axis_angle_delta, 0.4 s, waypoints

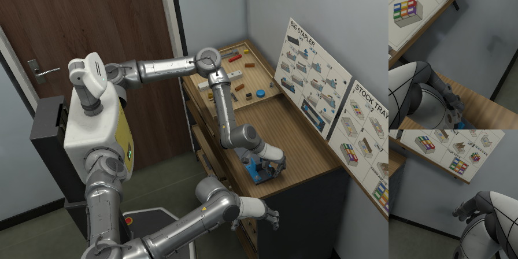R 532 -421 254, 0 0 -100, 100 -1 0, 104, tips 9 -10 133, 25 112 135, 7 113 135, -11 113 131. L 668 -94 45, 1 0 -100, -98 21 -1, 0, tips 18 -44 132, 27 -55 136, 7 -56 135, -11 -47 58. Base. Camera 441 -1110 1428, -3 69 -72, 99 -9 -13

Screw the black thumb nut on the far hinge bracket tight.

right position: 0.0 0.0 0.0; rotation: 0.97 0.19 -0.13 0.1
left position: 0.0 -0.3 0.3; rotation: 0.15 0.40 0.91 0.3; gripper: 3.4; thumb: -0.3 2.0 0.1; index: 0.1 -2.3 0.2; middle: 0.0 -2.0 0.0; ring: 0.1 0.4 1.1
base: 0.0 0.0 0.0
